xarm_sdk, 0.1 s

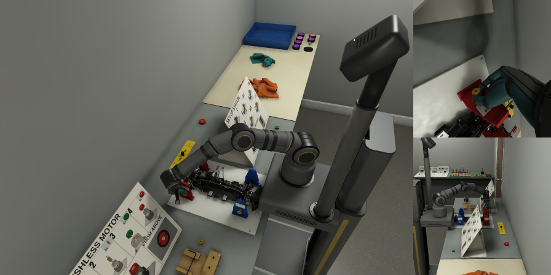R 507 219 50, -44 -48 -76, 86 0 -50, 6, tips 13 26 104, 13 53 105, 5 36 61. Base. Camera 74 822 1066, 32 -66 -68, -92 -39 -6
arm.set_servo_cartesian([506.5, 218.8, 49.6, -146.5, 24.3, 105.2])
arm.set_gripper_position(68)
arm.move_thumb(12.9, 25.7, 104.1)
arm.move_index(12.8, 53.1, 104.8)
arm.move_middle(5.4, 36.4, 61.3)
base.move(0.0, 0.0, 0.0)

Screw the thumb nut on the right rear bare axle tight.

arm.set_servo_cartesian([505.3, 217.9, 49.1, -143.9, 23.6, 106.2])
arm.set_gripper_position(0)
arm.move_thumb(13.9, 36.7, 100.1)
arm.move_index(14.8, 41.0, 100.8)
arm.move_middle(5.4, 36.4, 59.3)
base.move(0.1, -0.1, 0.0)
